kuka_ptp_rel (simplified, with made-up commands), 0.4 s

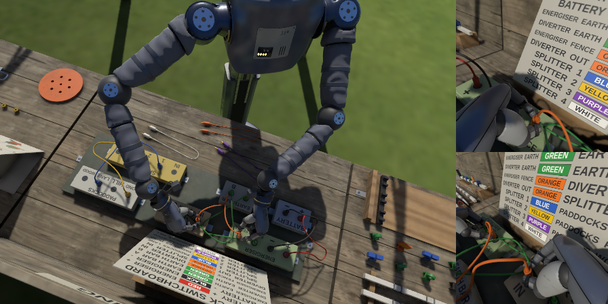R joints 53 62 -85 75 144 -24 -21, 565 -318 87, -4 67 -74, 100 0 -6, 2, tips 15 34 124, 16 58 125, 7 45 63, -10 43 56, -22 41 51. L joints 54 -3 -83 55 7 -40 124, 644 -170 90, 21 -67 -71, -94 -34 4, 2, tips 14 -33 124, 17 -57 126, 7 -45 63, -10 -43 56, -22 -42 51. Torso joints 853. Base. Camera 765 -330 1081, -41 16 -90, 19 98 9

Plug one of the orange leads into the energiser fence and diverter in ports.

R: PTP_REL {A1 -3.98, A2 -1.22, A3 4.96, A4 -1.69, A5 -2.87, A6 -1.12, A7 0.59}
R: GRIP(0.0)
L: PTP_REL {A1 -0.63, A2 -0.86, A3 -0.15, A4 -2.13, A5 -0.88, A6 1.37, A7 0.49}
L: GRIP(0.0)
